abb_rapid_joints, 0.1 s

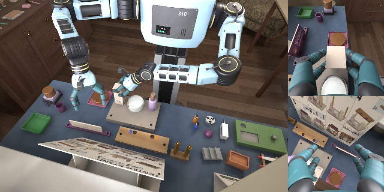R joints 97 67 -95 109 -92 70 -75, 524 -261 252, 32 17 -93, 46 -89 0, 89, tips 19 -53 131, 19 53 131, -19 53 131, -19 -53 131. L joints 74 6 -101 97 -113 36 -84, 334 -219 138, -1 -70 -72, -100 3 -1, 35, tips 18 26 130, 19 -26 130, -19 -26 131, -19 25 131. Torso joints 752. Base. Camera 870 44 792, -61 -15 -77, -23 97 0
T_ROB_R: MoveAbsJ [97.1,67.0,-95.1,108.5,-92.4,69.6,-74.7], vmax, fine, tool0;
T_ROB_R: g_MoveTo 89.3;
T_ROB_R: Set_thumb [18.6,-52.7,131.2];
T_ROB_R: Set_index [18.6,52.7,131.2];
T_ROB_R: Set_middle [-18.6,52.8,131.3];
T_ROB_R: Set_ring [-18.6,-52.6,131.3];
T_ROB_L: MoveAbsJ [74.2,5.6,-101.5,97.5,-112.8,35.5,-83.9], vmax, fine, tool0;
T_ROB_L: g_MoveTo 35.0;
T_ROB_L: Set_thumb [18.3,25.5,130.3];
T_ROB_L: Set_index [18.6,-25.7,130.5];
T_ROB_L: Set_middle [-18.6,-25.7,130.6];
T_ROB_L: Set_ring [-18.6,25.5,130.6];
Set_torso [752.5];
Set_base [0.0,0.0,0.0];

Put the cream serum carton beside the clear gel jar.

T_ROB_R: MoveAbsJ [97.1,67.0,-95.1,108.6,-92.5,69.6,-74.6], vmax, fine, tool0;
T_ROB_R: g_MoveTo 88.6;
T_ROB_R: Set_thumb [18.3,-53.1,131.6];
T_ROB_R: Set_index [18.6,52.4,131.2];
T_ROB_R: Set_middle [-18.6,52.5,131.3];
T_ROB_R: Set_ring [-18.6,-52.7,131.3];
T_ROB_L: MoveAbsJ [73.7,5.7,-101.8,97.2,-113.2,35.1,-84.1], vmax, fine, tool0;
T_ROB_L: g_MoveTo 20.5;
T_ROB_L: Set_thumb [18.3,9.0,125.3];
T_ROB_L: Set_index [18.6,4.7,117.8];
T_ROB_L: Set_middle [-18.6,3.7,118.0];
T_ROB_L: Set_ring [-18.6,-2.1,120.4];
